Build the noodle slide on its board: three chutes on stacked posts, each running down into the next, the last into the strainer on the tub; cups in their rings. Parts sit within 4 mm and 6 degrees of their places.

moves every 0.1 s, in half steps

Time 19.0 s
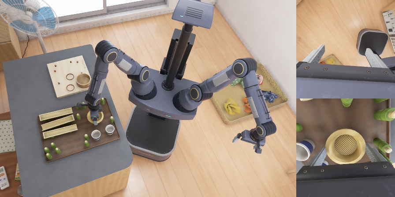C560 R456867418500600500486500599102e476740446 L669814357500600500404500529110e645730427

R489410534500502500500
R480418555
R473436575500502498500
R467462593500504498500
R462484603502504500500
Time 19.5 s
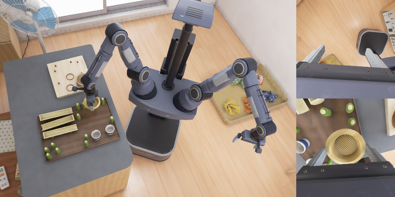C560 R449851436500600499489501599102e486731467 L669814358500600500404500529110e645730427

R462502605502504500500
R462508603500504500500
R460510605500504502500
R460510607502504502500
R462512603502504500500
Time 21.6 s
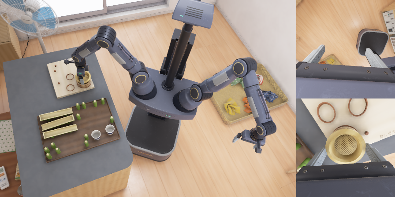C560 R429860487500600500495500600102e473739468 L669814358500600500404500529110e645730427

R500510500
R500510502
R500510502
R500510500
R502510500
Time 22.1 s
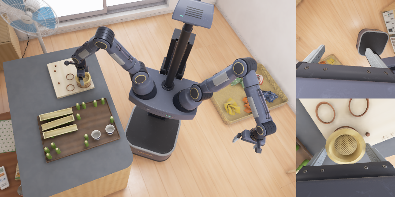C560 R429863486500600500495500600102e470740468 L669814358500600500404500529110e645730427

R502510500
R502510502
R500510502
R500510502
R500508500
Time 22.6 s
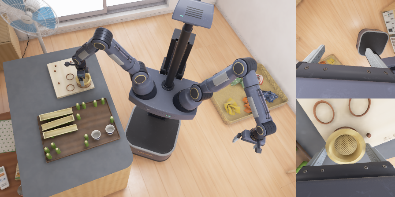C560 R429866487500600500495500600102e468742467 L669814358500600500404500529110e645730427

hold
hold
R500500502
hold
hold
hold
R502500500500500500510
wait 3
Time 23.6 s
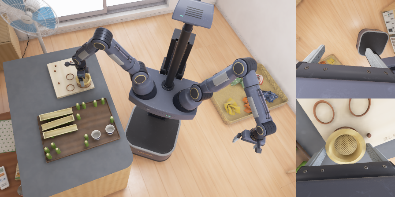C560 R429866487500600500495500600110e468742468 L669814358500600500404500529110e645730427

hold
hold
R500490502
R500468500
R504450486500500500497
R516448457500498500500
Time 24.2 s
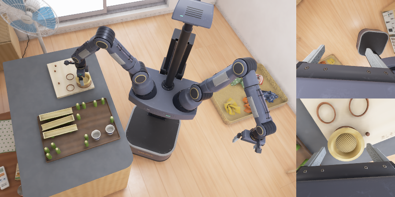C560 R429860485500600500495500600110e473739468 L669814358500600500404500529110e645730427

R525464427500496500493
R529484405500494500500
R532500397500494500489
R534506393500492500500
R534506397498492500496
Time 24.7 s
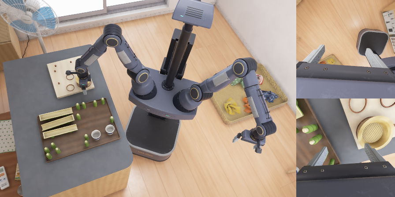C560 R437856462500600500490500599099e481733466 L669814358500600500404500529110e645730427

R534506395498494500500
R532506397500494500496
R532506395500494500500
R532504397498494500496
R534504395498492500500
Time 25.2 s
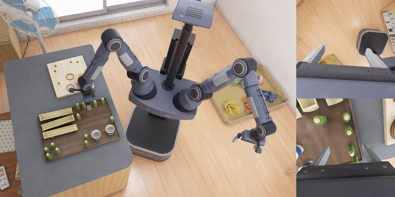C560 R445858434500600500484500599087e481734458 L669814357500600500404500529110e645730427

R534506395498492500496
R534506395500494500500
R532506397500494500495
R534506397498492498500
R532504399498492498497
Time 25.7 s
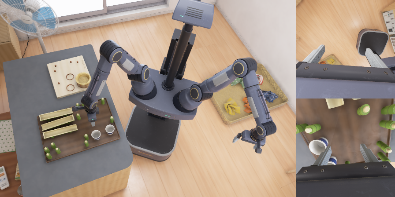C560 R454860406500600500477500597078e481738442 L669815357500600500404500529110e645730427

R531504401498494500500
R527508415498496500500
R520516443500496500500
R509518470
R502510488
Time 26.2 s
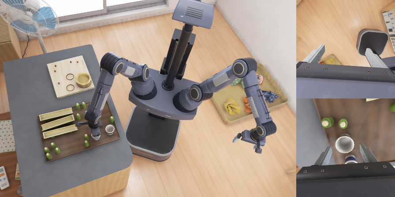C560 R460863387500600501473499596075e483743429 L669815357500600500404500529110e645730427

R500502498
hold
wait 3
R498498504
hold
hold
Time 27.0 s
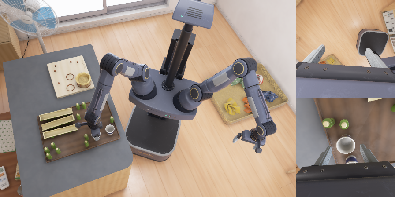C560 R459863386500600500473500596075e483743429 L669815357500600500404500529110e645730427

hold
R500520504
R500538504
R500544504
R500534502498500500460
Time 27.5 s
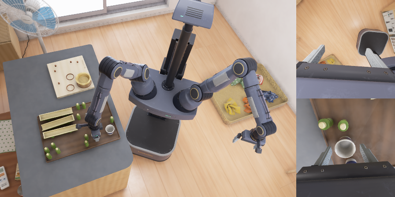C560 R459869387500600500473500596075e481746425 L669815357500600500404500529110e645730427

R502522502498500500460
R502510502500500500460
R500502502
R500500502500500500460
R500500502500500500460
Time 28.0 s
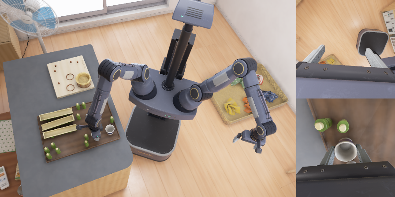C560 R460872387500600500473500596055e480748423 L669815357500600500404500529110e645730427

R500500502500500500490
R500500502500500500490
R500500502498500500490
hold
R500500502500500500500
hold
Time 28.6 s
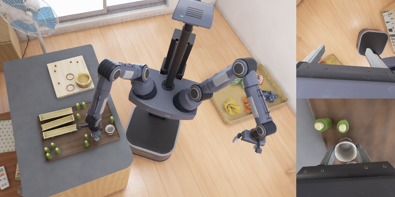C560 R460872387500600500473500596055e480748424 L669815357500600500404500529110e645730427

hold
hold
R498474504
R496448508
R487424526
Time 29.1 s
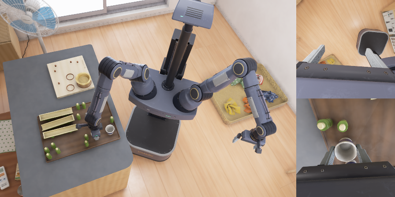C560 R459868387500600500473500596055e481745427 L669815357500600500404500529110e645730427

R478420547500502500500
R465438571
R455462588500502500500
R449482598500504500500
R448490602
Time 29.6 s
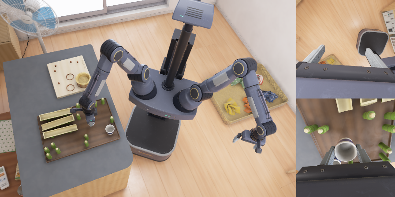C560 R451854403500600499474501597055e482736446 L669815358500600500404500529110e645730427

R448494602500504500500
R451494598
R451494598502504500500
R450494602502504500500
R450494600
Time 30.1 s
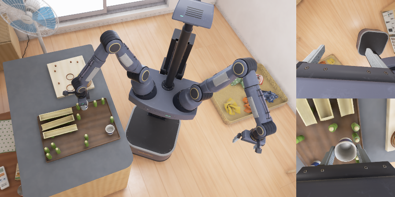C560 R436853432500600500478500598055e480735458 L669814357500600500404500529110e645730427

R450494600500504500500
R448492600
R448492602500504500500
R448494600
R450496600502504502500
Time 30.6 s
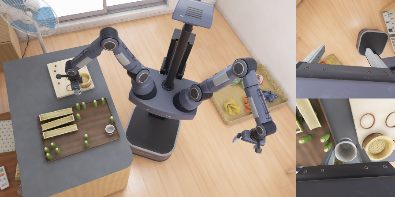C560 R423851458501600499481501598055e477736463 L669814358500600500404500529110e645730427

R450494600
R451492598500504500500
R451494598
R453498596500502500500
R457510585500502502500
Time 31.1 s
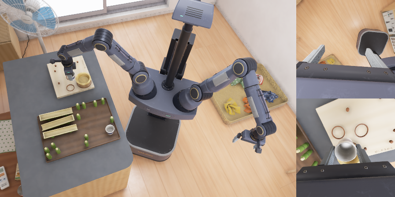C560 R410850484501600499484501599055e468742466 L669814358500600500404500529110e645730427

R465524571
R476542551502502500500
R483552535502502500500
R491554520
R498546510
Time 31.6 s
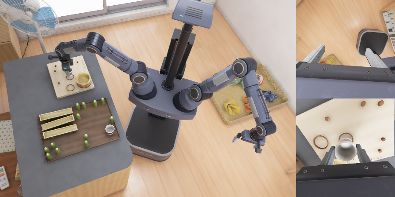C560 R404861496501600500485500599055e457752469 L669814358500600500404500529110e645730427

R500528502
hold
hold
hold
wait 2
R504498500
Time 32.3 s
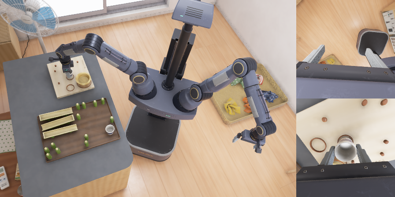C560 R403865496500600500485500599055e455754469 L669814358500600500404500529110e645730427

hold
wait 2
R500500500
R500504500500500502500
R502508500
R502510502
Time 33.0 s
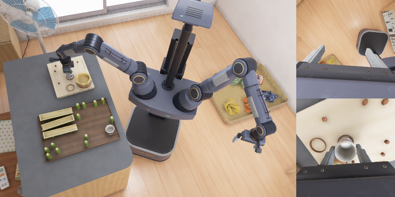C560 R404866496500600500485500599055e455754469 L669814358500600500404500529110e645730427

R500510502
R500510500
R502510500
R502510500
R502506500
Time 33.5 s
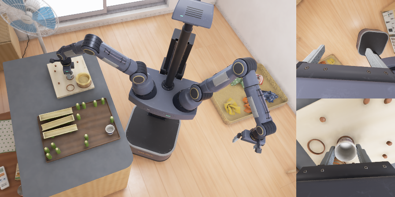C560 R404869496500600500485500599055e454756469 L669814358500600500404500529110e645730427

hold
hold
R500498500
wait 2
R502498502
R502500502500500500519
hold
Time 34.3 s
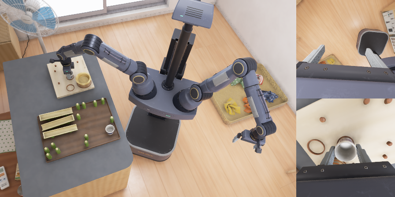C560 R404869496500600500485500599055e454756469 L669814358500600500404500529110e645730427

hold
hold
hold
hold
hold
R502480500
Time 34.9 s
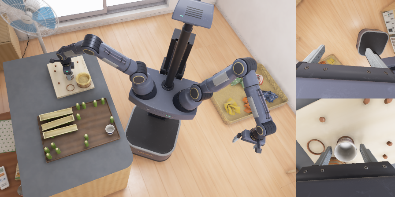C560 R404869496500600500485500599074e454756469 L669814358500600500404500529110e645730427

R502456500
R508430492498500502500
R519414479
R538432455500496500500
R556464430500494498500
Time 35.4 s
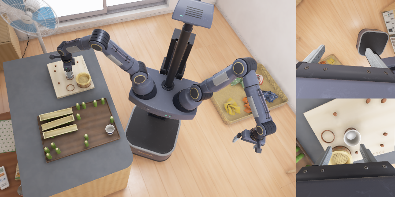C560 R409852489499600500483500599074e464745468 L669814358500600500404500529110e645730427

R567494416500494498500
R569504412500494500500
R569508410500494500500
R569508412500494498500
R569508412500492498500
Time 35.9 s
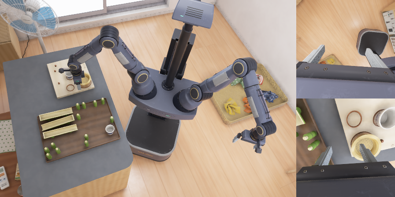C560 R427854466499600500478500598074e477736466 L669814358500600500404500529110e645730427

R569508410500492500500
R571508410498494500500
R569508412498494498500
R571510410500494498500
R569508412500494500500
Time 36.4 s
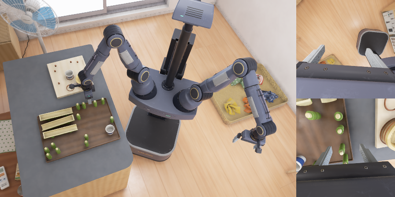C560 R445856442499600500472500596074e483733464 L669814358500600500404500529110e645730427

R569508412498494500500
R569508412498492498500
R569508414500494498500
R569508412500494500500
R569508410498494500500
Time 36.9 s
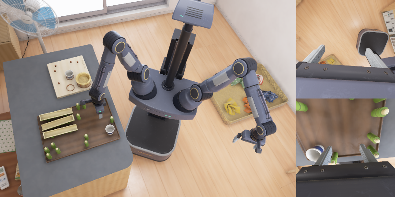C560 R463859418499600500466499594074e484733455 L669814357500600500404500529110e645730427

R569508410498492498500
R569508412
R565508418500494500500
R552512436
R533518459498496500500
